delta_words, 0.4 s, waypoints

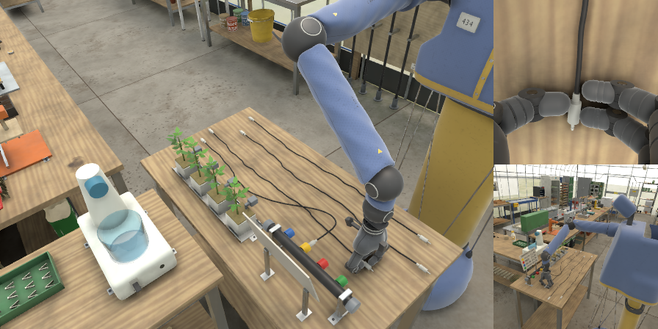R 283 999 608, 0 100 0, 80 0 59, 10, tips 0 -17 155, 15 15 157, -15 15 157. Base. Camera 1849, -5 67 74, 100 8 0

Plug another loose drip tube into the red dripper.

R up 13 cw 1 close 10t500508498i500492498m500491499 B500500501
